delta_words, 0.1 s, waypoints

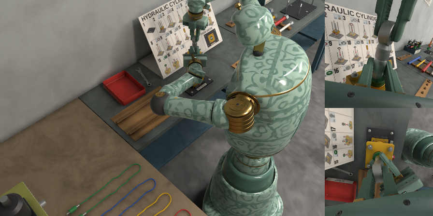R 123 976 1368, 1 100 1, 88 0 -47, 16. L 124 1042 1370, 4 4 100, 100 0 -4, 22. Base. Camera 1271, -3 73 68, 100 4 0

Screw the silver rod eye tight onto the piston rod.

R right 0 cw 28 close 16 L left 1 tipaway 0 close 22 B500500500
